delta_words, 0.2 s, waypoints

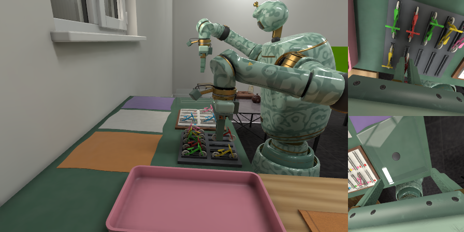R 162 148 1156, 0 100 0, 18 0 98, 110. L 142 276 572, -1 100 1, 9 -1 100, 8. Base. Camera 346, 0 35 94, 100 -1 0

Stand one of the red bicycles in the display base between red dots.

R right 0 tipaway 0 L right 1 up 22 away 7 tipaway 0 close 1 B500500500
